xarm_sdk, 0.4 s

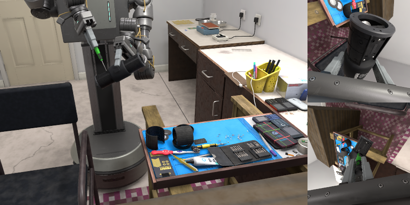R 514 -4 321, 47 30 -83, -76 -35 -55, 16. L 571 98 234, 72 -24 -65, 50 -46 73, 69. Camera 1620 47 611, -88 15 -46, 18 98 -3
right.set_servo_cartesian([514.2, -3.9, 321.4, -146.2, 3.4, -63.1])
right.set_gripper_position(121)
left.set_servo_cartesian([571.4, 98.3, 233.7, 131.4, -12.2, 60.7])
left.set_gripper_position(535)

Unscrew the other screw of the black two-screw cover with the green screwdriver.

right.set_servo_cartesian([514.9, -2.3, 322.2, -154.6, -25.5, -15.0])
right.set_gripper_position(0)
left.set_servo_cartesian([569.9, 98.0, 235.8, 131.1, -11.8, 60.6])
left.set_gripper_position(389)
